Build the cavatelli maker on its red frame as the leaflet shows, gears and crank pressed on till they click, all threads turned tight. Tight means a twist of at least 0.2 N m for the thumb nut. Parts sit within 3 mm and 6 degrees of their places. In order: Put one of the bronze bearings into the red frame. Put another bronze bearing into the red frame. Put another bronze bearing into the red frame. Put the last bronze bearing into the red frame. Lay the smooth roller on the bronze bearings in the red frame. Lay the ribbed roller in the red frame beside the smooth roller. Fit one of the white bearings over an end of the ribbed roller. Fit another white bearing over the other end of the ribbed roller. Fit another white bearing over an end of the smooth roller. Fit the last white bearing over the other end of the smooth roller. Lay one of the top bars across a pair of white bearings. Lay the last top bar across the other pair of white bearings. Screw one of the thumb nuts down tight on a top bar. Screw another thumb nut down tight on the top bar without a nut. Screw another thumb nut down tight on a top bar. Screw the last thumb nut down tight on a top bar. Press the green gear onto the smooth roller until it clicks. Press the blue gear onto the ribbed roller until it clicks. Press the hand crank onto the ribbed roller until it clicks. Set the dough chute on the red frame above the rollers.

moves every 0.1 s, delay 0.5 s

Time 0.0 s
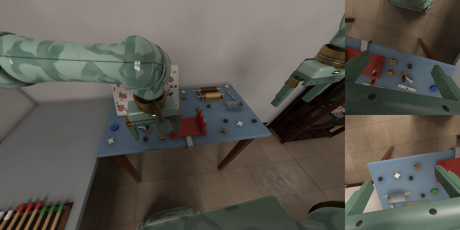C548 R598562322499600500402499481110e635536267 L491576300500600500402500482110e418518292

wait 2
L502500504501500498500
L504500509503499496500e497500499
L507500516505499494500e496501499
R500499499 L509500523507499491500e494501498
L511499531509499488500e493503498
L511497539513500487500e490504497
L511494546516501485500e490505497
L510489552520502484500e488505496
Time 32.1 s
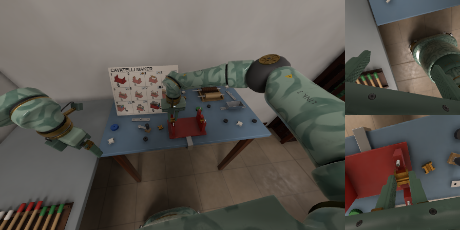C548 R503618349500600494401499486023e563536321 L423599299500600500594500467110e373520252

R500502501
hold
R501502500
R502502500
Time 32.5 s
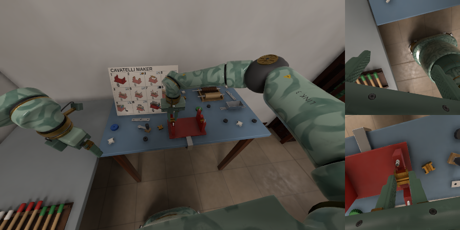C548 R502618349500600494401499487023e562536321 L423599299500600501594500467110e372520252

hold
R503502499
R504502498
R503503497
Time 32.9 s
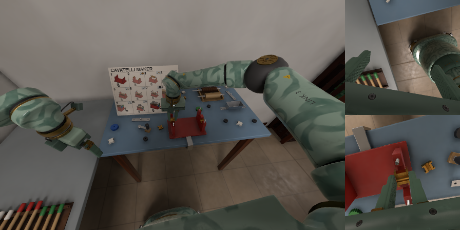C548 R502618350500600494401499487023e562536321 L423599299500600501594500467110e373520252

R502502497
R501502497
R499502497
R498502497
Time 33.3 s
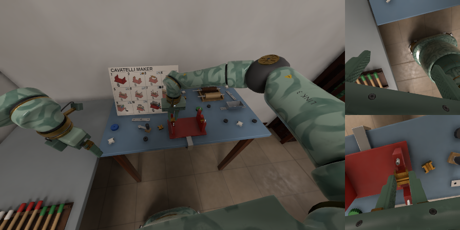C548 R503618350499600494401499486023e563536321 L423599299500600501594500467110e373520252

hold
R498502498
R497502499
R497502500
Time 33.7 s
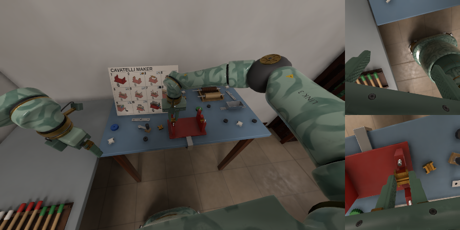C548 R503618349500600494401499487023e564536321 L423599299500600500594500467110e373520252

hold
R497502501
R498502502
hold
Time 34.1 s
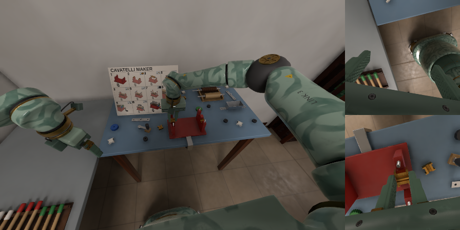C548 R502618349500600494401499487023e563536321 L423599299500600501594500467110e373520252

hold
R501502501
R502502502
R502502503
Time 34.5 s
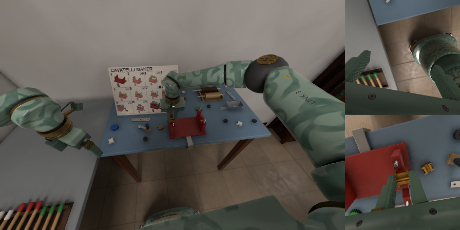C548 R502618349500600494401499487023e562536321 L423599299500600501594500467110e373520252

hold
R502503501
R502503501
R503502501
R503502500
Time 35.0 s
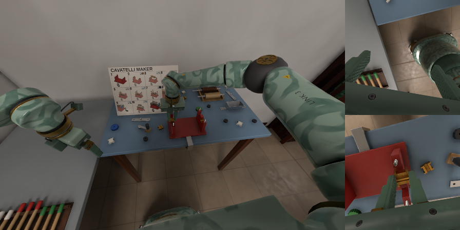C548 R502618350500600494401499486023e562536321 L423599299500600501594500467110e373520252

R503503500
R503503499
R504502498
hold
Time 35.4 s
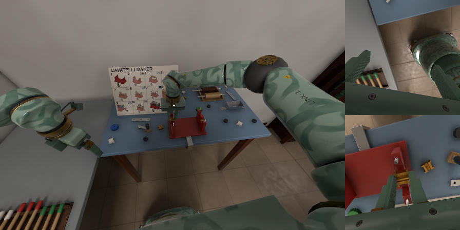C548 R502618350499600494401499486023e562537321 L423599299500600501594500467110e373520252

hold
R502503498
R502502497
hold
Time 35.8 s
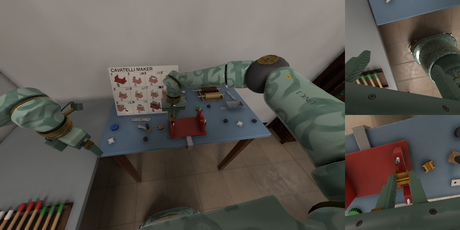C548 R503618350499600494401499486023e563536321 L423599299500600501594500467110e373520252

R501502497
hold
R500503497
R499502497
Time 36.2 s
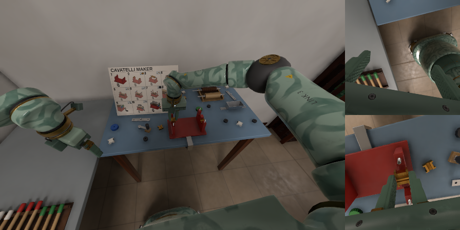C548 R503618350499600494401499486023e564536321 L423599299500600501594500467110e373520252

R499502496
R499502497
R498502498
R498502498
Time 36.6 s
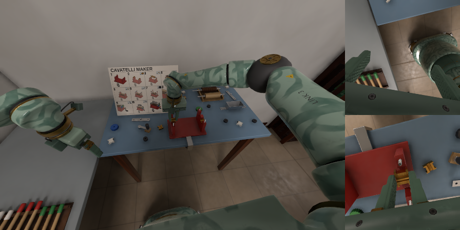C548 R503618349500600494401499486023e564536321 L423599299500600500594500467110e373520252

R498502499
R498502499
R498502500
R498502500
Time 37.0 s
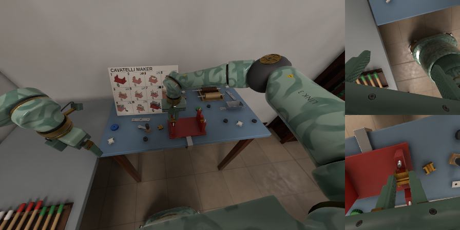C548 R503618349500600494401499487023e564536321 L423599299500600500594500467110e373520252

R497502500
R497502501
R498502501
R499502501
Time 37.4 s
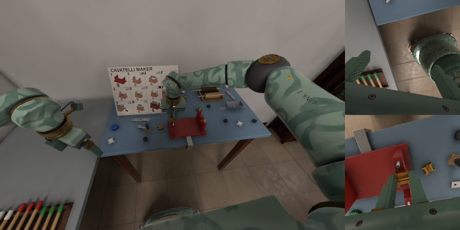C548 R502618349500600494401499487023e563536321 L423599299500600501594500467110e372520252

R500502501
R501502501
R501502502
R501502503
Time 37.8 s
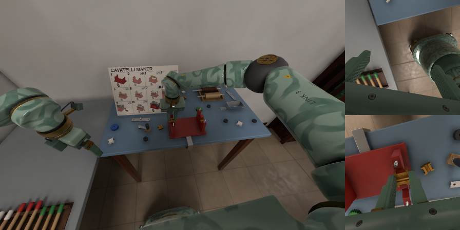C548 R502618349500600494401499487023e562536321 L423599299500600501594500467110e373520252

R502502502
hold
R502503501
R502502501
R503502501
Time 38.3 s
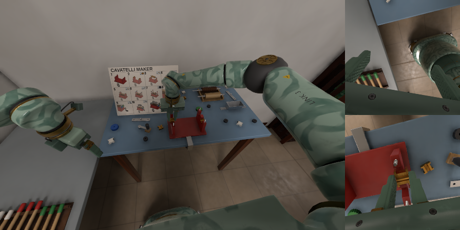C548 R502618350500600494401499486023e562536321 L423599299500600501594500467110e373520252

R503502500
R503503500
R503502499
R503502498
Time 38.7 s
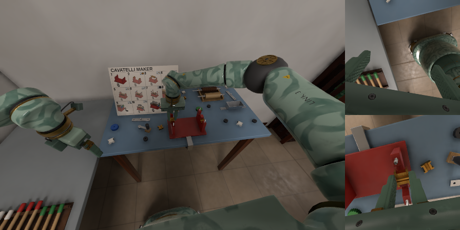C548 R502618350500600494401499486023e562536321 L423599299500600501594500467110e373520252

R503502498
R502502497
hold
R501503497
